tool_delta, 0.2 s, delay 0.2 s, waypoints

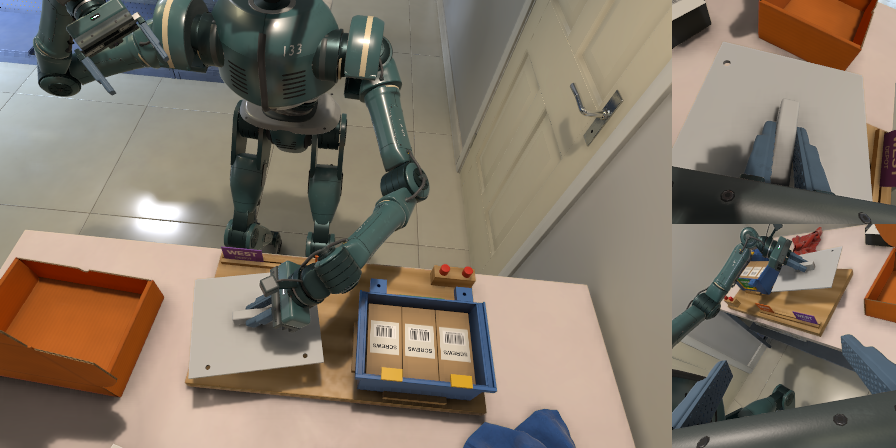R -362 501 696, 61 54 -58, -78 26 -57, 110. L -116 731 297, -72 69 -10, -13 1 99, 18. Base. Camera 868, 4 82 57, 100 -5 0

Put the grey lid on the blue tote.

R500500500 L505502493505500495494 B500500500
